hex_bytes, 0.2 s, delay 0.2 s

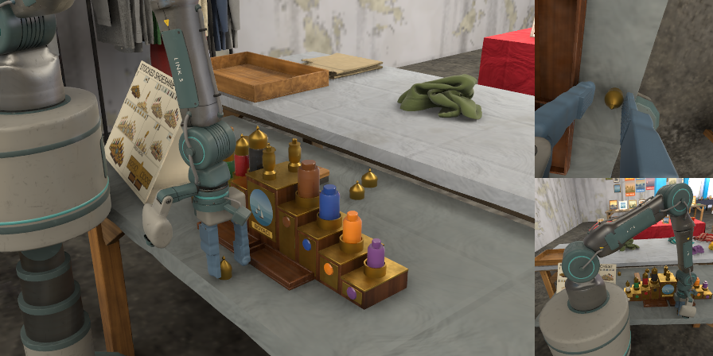R -113 596 1008, 0 100 0, -82 0 -57, 45. Base. Camera 1340, -1 38 92, 100 3 0

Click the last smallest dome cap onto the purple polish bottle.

8058037FD8008008007EB800800800
